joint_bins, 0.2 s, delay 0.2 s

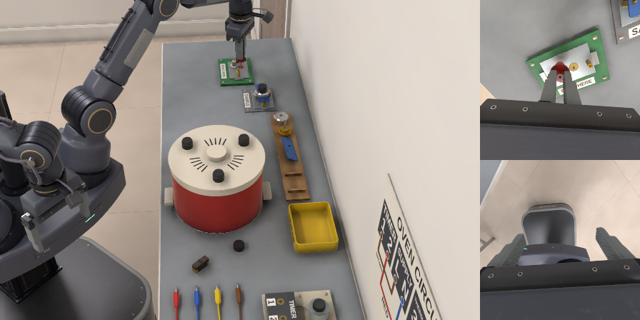R joints -21 8 10 103 -19 80 35, 357 -120 183, 0 0 -100, 0 -100 0, 110. L joints 78 28 -7 58 1 75 -69, 124 750 60, 0 0 -100, 26 -97 0, 10. Torso joints 370. Base. Camera 1182 -566 1164, -46 57 -68, 78 63 0

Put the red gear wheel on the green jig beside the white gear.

128 128 128 128 128 128 128 255 128 129 128 130 128 125 128 17 128 128 128 128
